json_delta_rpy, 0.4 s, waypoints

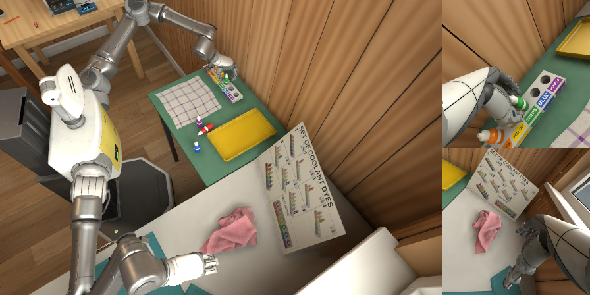R 377 -559 233, 0 0 -100, 100 0 0, 104, tips 9 -10 133, 25 112 135, 7 113 135, -11 113 131. L 683 291 59, 0 0 -100, -100 0 0, 38, tips 14 -23 134, 26 -78 136, 7 -78 135, -11 -44 69. Base. Camera 444 -666 1154, 10 46 -88, 98 -22 0

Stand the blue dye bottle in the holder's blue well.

{"right": {"position": {"x": -0.1, "y": -0.1, "z": 0.0}, "rotation": {"roll": 0.0, "pitch": -0.1, "yaw": 0.0}}, "left": {"position": {"x": -19.4, "y": -30.6, "z": 57.9}, "rotation": {"roll": 0.0, "pitch": 0.1, "yaw": -2.3}, "thumb": {"thumb_x": 0.0, "thumb_y": -1.0, "thumb_z": 0.2}, "index": {"index_x": -0.2, "index_y": -0.4, "index_z": -0.7}, "middle": {"middle_x": 0.0, "middle_y": -0.1, "middle_z": 0.0}, "ring": {"ring_x": 0.0, "ring_y": 0.2, "ring_z": 1.6}}}
